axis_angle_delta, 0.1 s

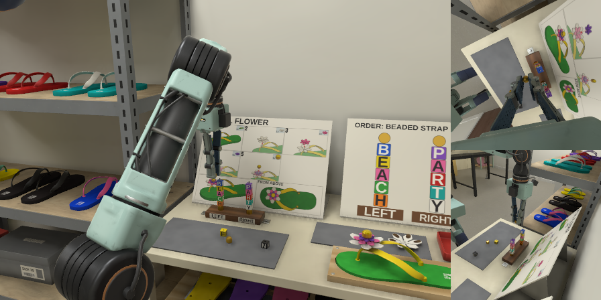R 573 137 156, 0 0 -100, 100 1 0, 15. Base. Camera -305 -390 502, 84 47 -27, 48 -88 -3

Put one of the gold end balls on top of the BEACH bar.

position: 2.7 0.2 0.1; rotation: 0.00 0.01 1.00 8.7; gripper: 0.8
